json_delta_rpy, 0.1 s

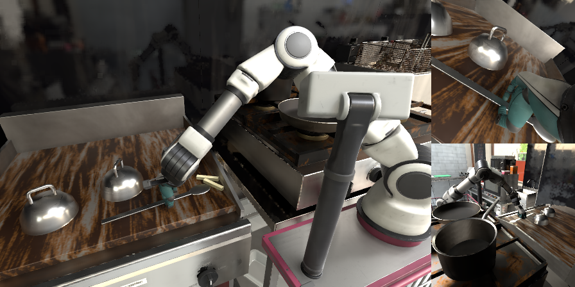R 574 476 -4, 0 3 -100, 100 9 0, 5, tips 18 32 106, 18 60 108, 6 44 67, -10 40 59. Camera -6 533 497, 83 -32 -46, -36 -93 -1

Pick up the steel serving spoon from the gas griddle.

{"arm": {"position": {"x": 0.0, "y": 0.0, "z": 1.0}, "grip": 0.00}}
